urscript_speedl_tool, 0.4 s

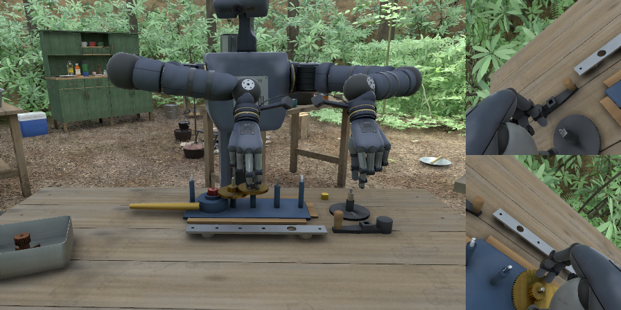R 45 281 779, 0 100 0, -4 0 -100, 39, tips 15 20 124, 24 74 125, 6 74 126, -10 41 66, -22 39 59. L 288 276 762, 0 100 0, 3 0 100, 19, tips 15 -23 125, 15 -71 126, 6 -43 74, -10 -40 66, -22 -39 60. Base. Camera 360, 0 27 96, 100 1 0

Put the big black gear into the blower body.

speedl(in_tool([-0.080, 0.082, -0.052, 0.00, 0.00, 0.00]), a=5) # right
rq_move(152) # right
set_thumb([0.000, 0.000, 0.000]) # right
set_index([0.000, 0.000, 0.000]) # right
set_middle([0.000, 0.000, 0.000]) # right
set_ring([0.000, 0.000, 0.000]) # right
set_little([0.000, 0.000, 0.000]) # right
speedl(in_tool([0.033, -0.007, 0.001, 0.00, 0.00, 0.02]), a=5) # left
rq_move(203) # left
set_thumb([0.000, 0.000, 0.000]) # left
set_index([0.000, 0.000, 0.000]) # left
set_middle([0.000, 0.000, 0.000]) # left
set_ring([0.000, 0.000, 0.000]) # left
set_little([0.000, 0.000, 0.000]) # left
set_base([0.000, 0.000, 0.000])
